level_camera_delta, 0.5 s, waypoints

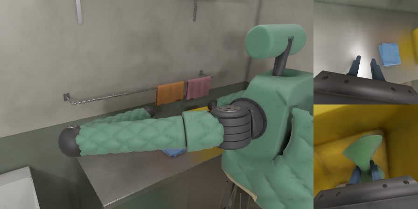R 429 881 1552, 0 100 0, -88 0 -47, 25. L -48 736 1253, -5 86 51, 96 -10 27, 30. Base. Camera 948, 1 40 92, 100 -3 0

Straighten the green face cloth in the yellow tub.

R525519513500500500497 L500500500 B500500500
